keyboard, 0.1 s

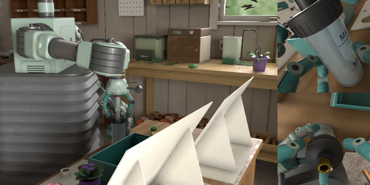R -81 382 1200, 0 100 0, -83 0 -56, 70, tips 0 -43 146, 37 22 147, -37 21 147. L -54 463 1209, 17 17 -97, -98 -1 -18, 31, tips 0 59 146, 6 -4 147, -4 -4 147. Base. Camera 515, 0 23 97, 100 0 0

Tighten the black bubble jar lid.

R> x9 index 0 -1 0 middle 1 0 0 L> z10
